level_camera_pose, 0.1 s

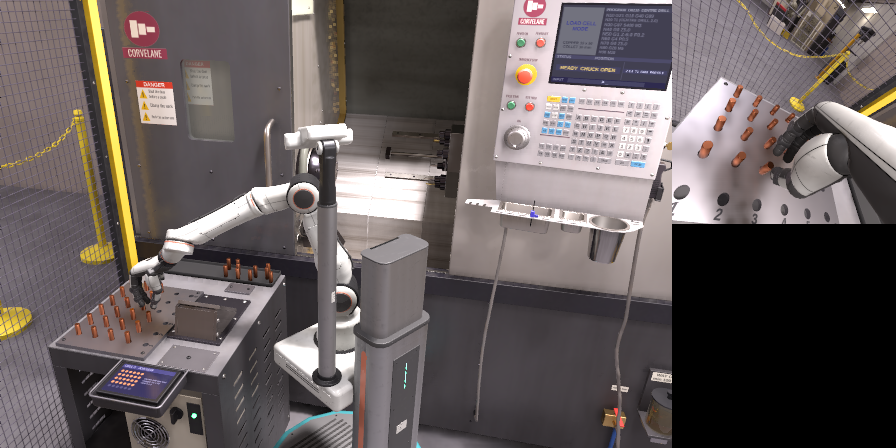R -612 933 1480, -6 100 4, -88 -7 46, 17, tips 21 48 176, 34 86 178, 9 86 178, -14 59 83, -31 56 76. Base. Camera 1863, 0 40 92, 100 -1 0
R347733620494600504412493546017t500500500i500500500m500500500r500500500l500500500 B500500500

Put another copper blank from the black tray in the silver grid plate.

R352729626494600503409493541018r500496506l501500504
